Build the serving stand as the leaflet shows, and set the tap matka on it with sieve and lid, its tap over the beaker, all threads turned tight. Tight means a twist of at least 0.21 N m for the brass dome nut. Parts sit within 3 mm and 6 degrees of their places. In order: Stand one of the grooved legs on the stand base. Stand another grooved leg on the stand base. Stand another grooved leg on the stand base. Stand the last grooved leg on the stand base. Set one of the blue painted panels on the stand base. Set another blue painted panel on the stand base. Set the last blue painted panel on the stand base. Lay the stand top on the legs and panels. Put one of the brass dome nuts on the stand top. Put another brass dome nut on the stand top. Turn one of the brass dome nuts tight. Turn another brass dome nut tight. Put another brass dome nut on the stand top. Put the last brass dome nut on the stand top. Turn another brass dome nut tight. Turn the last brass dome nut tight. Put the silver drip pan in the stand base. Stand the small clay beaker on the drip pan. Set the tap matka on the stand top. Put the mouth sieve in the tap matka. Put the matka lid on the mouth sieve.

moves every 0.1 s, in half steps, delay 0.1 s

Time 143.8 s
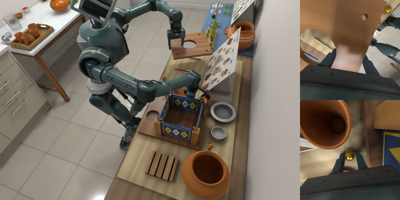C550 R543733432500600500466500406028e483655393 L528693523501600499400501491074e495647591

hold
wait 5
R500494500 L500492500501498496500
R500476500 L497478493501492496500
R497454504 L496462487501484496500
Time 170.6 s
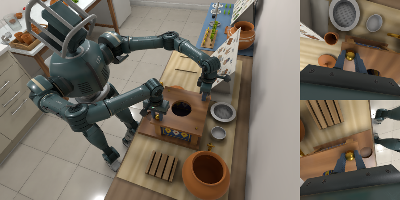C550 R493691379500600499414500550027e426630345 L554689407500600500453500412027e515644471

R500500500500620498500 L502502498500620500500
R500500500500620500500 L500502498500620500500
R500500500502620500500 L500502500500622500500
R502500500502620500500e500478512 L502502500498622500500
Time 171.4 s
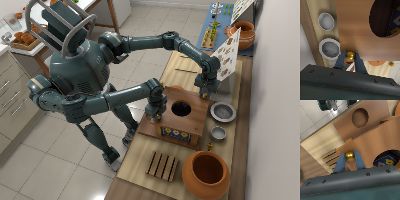C550 R493691379500600499567501574027e425622348 L554689407500600500424500565027e515644471

R500500500502620498500 L500502500498620500500
R502500500500620500500 L500502500500620500500
R502500500500620500500 L500502500500620500500
R500500500500618500500 L500502500500620500500
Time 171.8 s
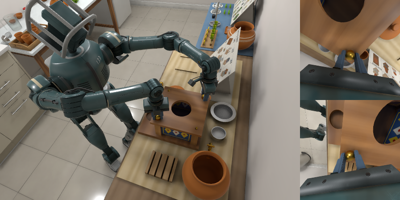C550 R493691379500600500600500493027e425618351 L554689407501600500504500600027e515644471

R500500500500610500500 L500502500500612500500
R500500500500570500500e499482516 L500502500500572500500
R500500500500526500500
L500500500500504500500
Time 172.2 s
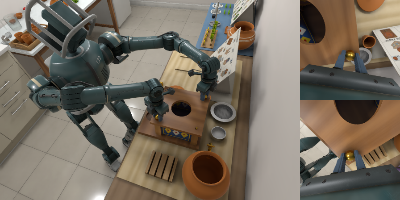C550 R493691379500600500569500428027e425614355 L554689407501600500571500570027e515645471

hold
R500500500500492500510 L500500500500492500510
R500500500500450500509 L500500500500450500509e500494500
R500500500500406500500 L500500500500406500500
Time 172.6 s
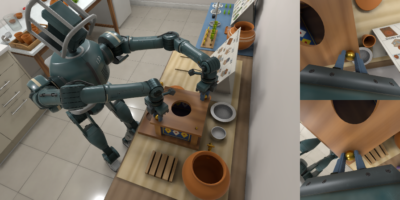C550 R493691379500600500569500428031e425614355 L554689407501600500571500571028e515645471

R500502500500384500500 L500500500500384500500
R500502500498380500500 L500502500498380500500
R500500498498380500500 L502500500498378500500
R498500500500380500500 L502500500500378500500
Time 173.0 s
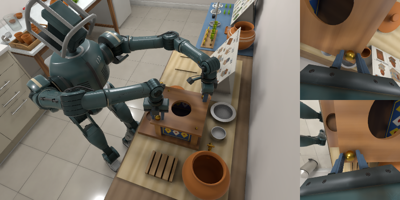C550 R493691379500600500600500498036e425618351 L554690407501600500501500600036e515644471

R500500500500380500500 L500500500500380502500
R500500500498380500500 L498500500500380502500
R500500500498380500500 L500500500500380500500e500496498
R500500500500380500500 L500500500500380500500
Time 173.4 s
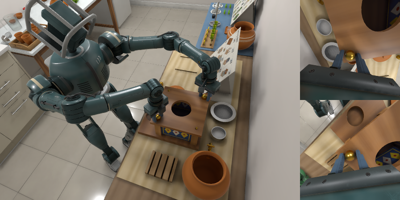C550 R493691379500600500565500576036e425623348 L554690407500600500422500563036e515645471

R500502498500380500500 L500500500500380500500
R500500500498380500500 L500500500500378500500
R500500500498380500500 L500500500500378500500
R500500500500380500500e501512496 L500500500500380500500
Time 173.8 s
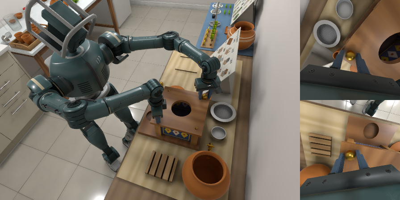C550 R493691379500600500481500598036e426628346 L555690407500600500402500478036e515644471

R500502500500380502500 L500500500500380500500e500492498
R500500500498380500500 L500500500500380500500
R500500500498380500500 L500498500500380500500
R500500500500380500500 L500500500500378500500
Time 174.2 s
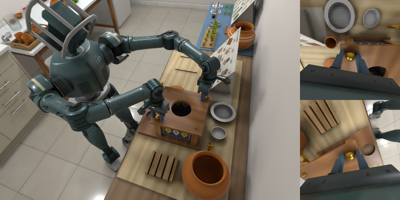C550 R493691379500600500412500547036e426630345 L555690407501600500456500410036e515643471

R500500500500380502500 L500500500500378500500
R500500500500380500500 L500500500500380500500
R500500500500380500500 L500500500500380500500
R500500500498380500500e498504498 L500500500500380500500
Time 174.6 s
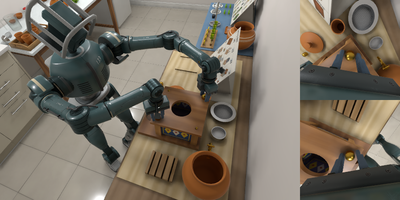C550 R493691379500600500408500460036e426634344 L554689407500600500543500410036e515643471

R500500500498380500500 L500500500500380500500
R500500500500396500464 L500500500500396500464
R500500500500480500500 L500502500500478500500
R500500500500568500500 L500500500500568500500
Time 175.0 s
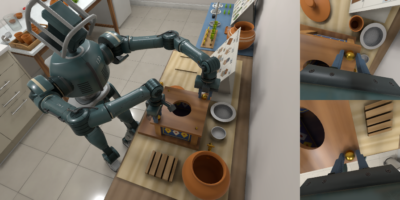C550 R493691379500600500469500405035e426635343 L554689407501600500596499473036e515644471

R500500500500610500500 L500500500500612500500
R500500500502620500500 L500500500500620500500
R500500500502620500500 L500500500500620500500
R500500500500620500500e499482506 L502500500500620500500
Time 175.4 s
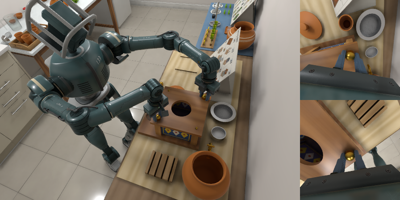C550 R493691379500600500417500444027e426634344 L554690407501600500559499419026e515644471

R500500500500622500500 L502500500500622500500
R500500500502620500500 L500500500500622500500
R500500500502620500500 L500500500500620498500e499494504
R500500500500620498500 L500500500500620498500
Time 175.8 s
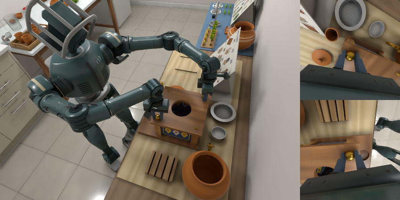C550 R493691379500600500404500530027e426631345 L554690407500600500473500404026e515644471

R500500500500620500500 L502500500500620500500
R500500500500620500500 L502500500500620500500
R500500500500620500500 L500500500500622498500
R500500500500620498500e497478507 L500500500500622498500
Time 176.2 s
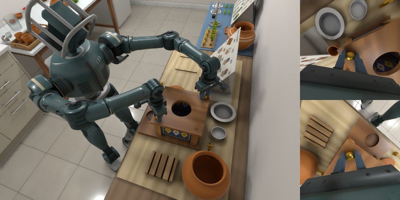C550 R493691379500600499463500593027e426628346 L554690407500600500408500460026e515644471

R500500500500620498500 L500500498500620500500
R500500500502620500500 L500500498500620500500
R500500500502620500500 L500500500500622500500
R500500502502620500500 L500500500498620500500
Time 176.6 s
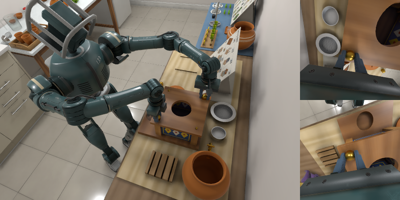C550 R493691379500600499549500587027e425624347 L554690407500600500412500547026e515644471

R500500502500620500500 L500500500498620500500
R500500500500620498500 L500500498500620498500
R500500500500620498500e497474516 L500500498500622498500
R502500500502620498500 L500500500498622500500
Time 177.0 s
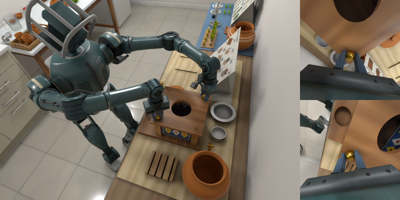C550 R493691379500600499599500516027e425620350 L554690407500600500481500598026e515645471

R502500502500620500500 L500500500498620500500
R500500500500612500500 L500500500500612500500e500494500
R500500500500570500500 L500500500500572500500
R500500500500526500500
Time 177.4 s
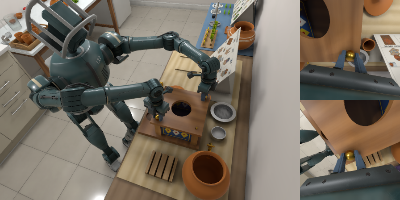C550 R493691379500600500576500435027e425615354 L554690407501600500564500577026e515644471

L500500500500504500500
hold
R500500500500492500510 L500500500500492500510
R500500500500450500509 L500500500500450500500
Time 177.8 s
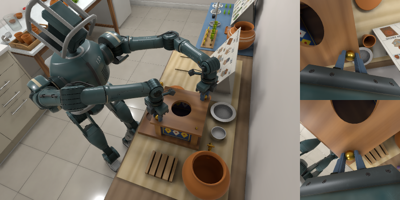C550 R493691379500600500568500426027e425615354 L554690407501600500572500569026e515644471

R500500500500404500500 L500500500500406500500
R500500500500384500500 L500500498500384500500
R500500500498382500500 L500500500500380500500
R500500498498380500500 L500500500500380500500
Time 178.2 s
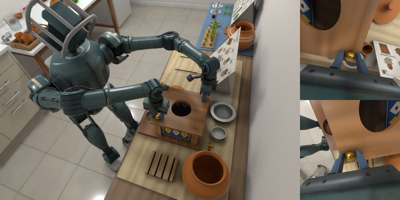C550 R493691379500600500597500476037e425618351 L554690407501600500523500597036e515644471

R500502500500380500500 L500500500498380500500
R500500500500380500500 L500500500498380500500
R500500500498380500500e502514492 L500500500500378502500
R500500500498380500500 L500500500500378502500
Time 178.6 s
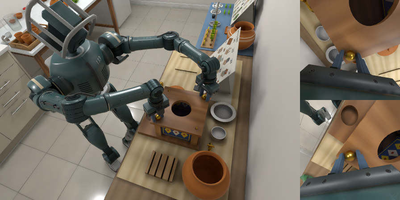C550 R493691379500600500580500560036e425623348 L554690407501600500438501579036e515645471

R500500500498380500500 L500500500500378500500
R500502500500380502500 L500500502500380500500e499492504
R500500500500380502500 L500500500500380500500
R500500500500380500500 L502500500500380500500
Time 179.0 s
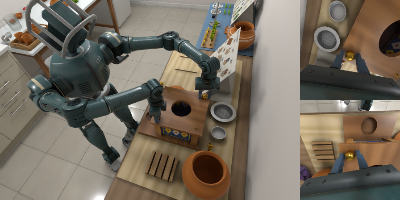C550 R493691379500600500503500600036e426627346 L554690407500600500400500500036e515644471

R500500500500380500500e499508494 L500500500500380500500
R500500500500380500500 L500500500500380500500
R500500500498380500500 L500500500500380500500
R500502500498380500500 L500502500500380500500
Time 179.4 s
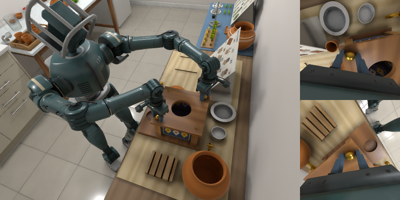C550 R493691379500600500424500565036e426630345 L555690407501600500437500422036e515643471

R500500500500380500500 L500500500500378500500
R500500500500380500500 L500500500500380500500
R500500500500380500500 L500500500500380500500
R500500500498380502500 L500500500500380500500
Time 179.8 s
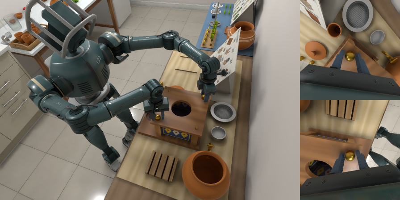C550 R493691379501600500402501481036e426633344 L555690407501600500522500402036e515643471

R500500500498380500500 L500500500500378500500
R500500500500380500500 L500500500500378500500
R500500500500396500464 L500500500500396500464
R500500500500478500500 L500500500500480500500
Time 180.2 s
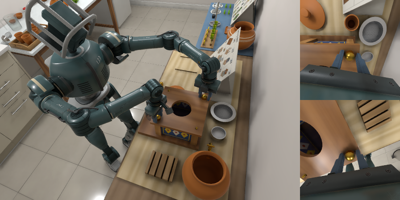C550 R493691379500600500453500412036e426636343 L555690407501600500590500456036e515644471

R500500500500568500500e498488502 L500500500500568500500
R500500500500612500500 L500500500500612500500
R500500500500620500500 L500500500500620500500
R500500500502620500500 L500500500500620500500
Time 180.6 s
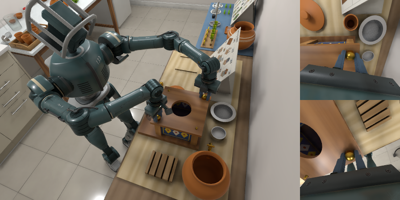C550 R493691379501600500432500427027e426635343 L554690407501600500575500434027e515644471

R500500500502622500500 L500500500500622500500
R500500500502622500500 L500500500500622500500
R500500500500622500500e499482506 L502500500500620500500
R500500500500620500500 L502500500500620500500
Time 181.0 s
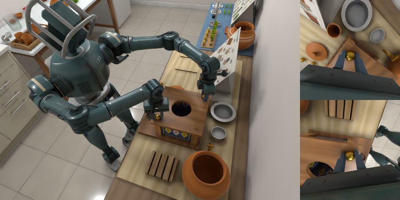C550 R493691379500600500400500508027e426633344 L554690407500600500496500400027e515644471

R500500500500620500500 L500500500500620498500
R500500500500622498500 L500500500500622498500e500494502
R500500500500620498500 L500500500500622500500
R500500500502620498500 L502500500500620500500
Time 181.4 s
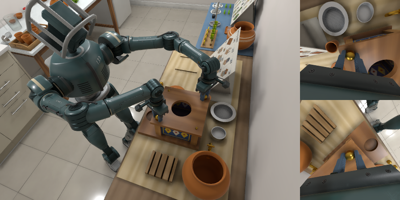C550 R493691379500600499444501583027e426629345 L554690407500600500419500441027e515644471

R500500500502620500500 L500500500500620498500
R500500500502622500500e498478510 L500500498500622498500
R500500500500622500500 L500500498500622500500
R500500500500622500500 L500500500500622500500
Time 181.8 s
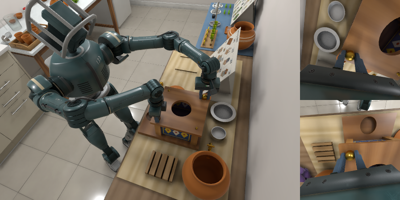C550 R493692379500600500529500596028e426626346 L554690407500600500403500526028e515644471

R500500500500622500500 L502500500500622500500
R500500500502622500500 L502500500500622500500
R500500500502622500500 L500500500500622500500
R500500500500622500500 L500500498500622500500
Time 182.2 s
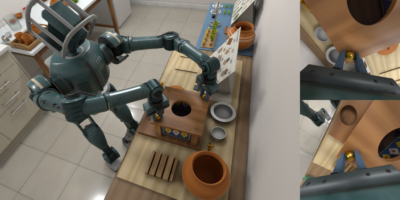C550 R493692379500600500593500537028e425622349 L554690407500600500460500592028e515645471

R500500500500622500500 L500500500500622500500
R500500500500622498500 L500500500500624500500
R500500500500614500500 L498502500500616500500
R500500500500574500500e501482516 L498502500500572500500
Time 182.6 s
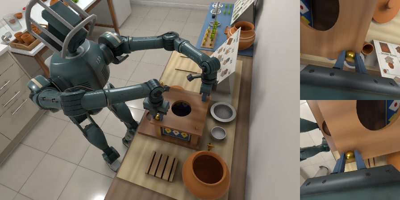C550 R493692379500600500587500451028e425617352 L555690407500600500547500588028e515645471

L500500500500528500500
R500500500
hold
R500500500500502500500 L500500500500502500500
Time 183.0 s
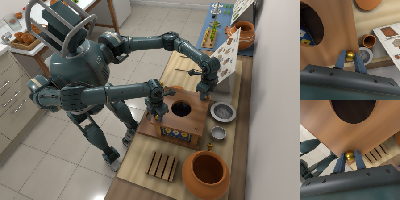C550 R493692379500600500567500426027e425615354 L554690407500600500572500569027e515645471

R500500500500514500500 L500500500500514500500
R500500500500524500500 L500500500500526500500
R500500500500520500500 L500500500500520500500
hold
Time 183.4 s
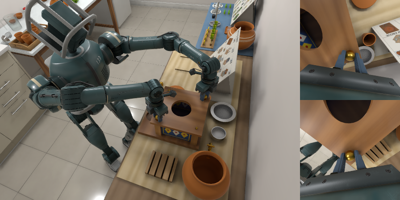C550 R493692379500600500559500419027e425615354 L554690407500600500579500561027e515645471

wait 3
R502500502
R502502502
hold
hold
R502502502500500498510 L500500500500502500510
R502502502500500498509 L500500500500502500509
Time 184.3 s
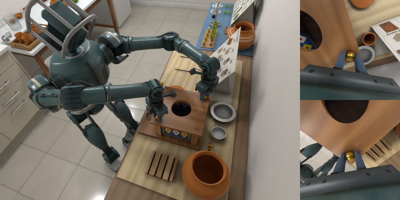C550 R493692379500600500557500418027e425614355 L554690407500600500580500560027e515645471

hold
hold
hold
hold
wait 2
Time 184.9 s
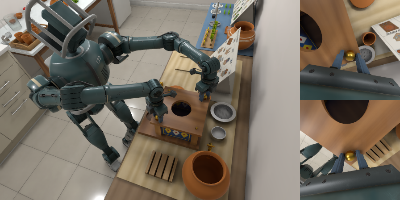C550 R493692379500600500557500418035e425614354 L554690407500600500580500560036e515645471

hold
R500502500500456500500
R500502500500414500500
R500502498498396500500
R500502498498394500500
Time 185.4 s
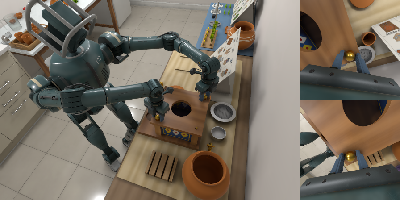C550 R493692379501600500585500447036e425616353 L554690407500600500580500560036e515645471

R500502498498394502500
R500502498498396500500
R500502498500396500500
R498502498500402500464
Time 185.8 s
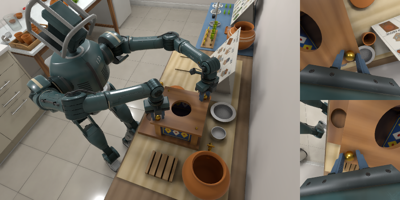C550 R493692379500600500597500523036e426621350 L554690407500600500580500560036e515645471

R500502498500438500500
R500502498500476500500
hold
R502502500498506498500
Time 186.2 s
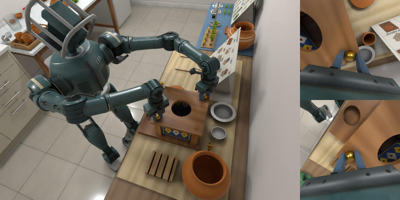C550 R493692379500600500582500557027e426623348 L554690407500600500580500560036e515645471

R502502500500542498500
R502502500500580500500
R502502502502600500500e499478516
R501502504502602498500 Le500496500
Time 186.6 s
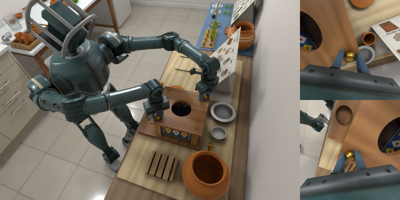C550 R493692379500600499597500523028e425622349 L554690407500600500580500560036e515645471

R502502502500604500500
R502502502500596498500
R502502500500560498500
R502502500
